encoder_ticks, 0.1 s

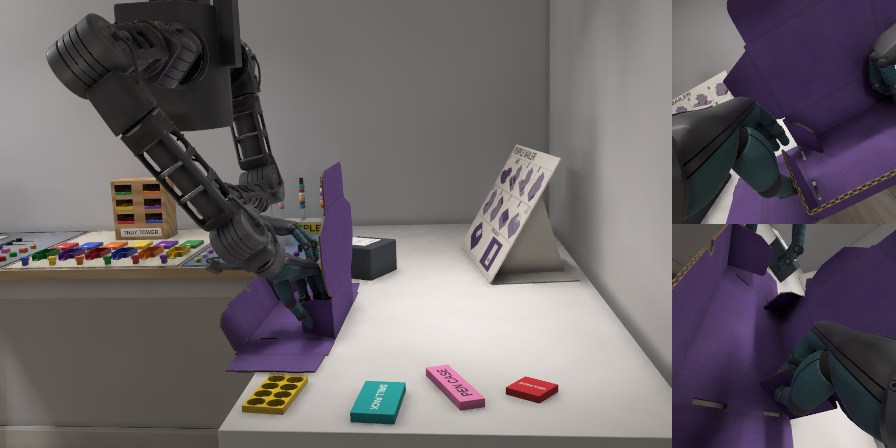R joints 50 92 -106 107 6 21 21, 331 -409 30, 34 4 -94, 37 92 16, 0, tips 12 34 122, 21 47 124, 5 46 123, -12 45 120. L joints 12 -2 -92 95 -48 -88 90, 268 -195 70, 39 -15 -91, -92 3 -40, 44, tips 13 -17 124, 21 -76 125, 4 -76 125, -13 -77 122. Torso joints 514. Base. Camera 565 -1689 422, -14 98 -17, 99 13 -5
2618,3099,836,3261,2119,2290,2289,0,12,34,122,21,47,124,5,46,123,-12,45,120,2189,2024,1006,3132,1503,1044,3068,44,13,-17,124,21,-76,125,4,-76,125,-13,-77,122,514,0,0,2048

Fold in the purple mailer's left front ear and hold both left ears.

2614,3087,828,3250,2135,2293,2274,0,19,62,110,18,28,114,5,39,119,-12,42,119,2184,2014,1012,3094,1501,1116,3161,42,16,-19,124,21,-76,125,4,-76,125,-13,-77,122,513,0,0,2048
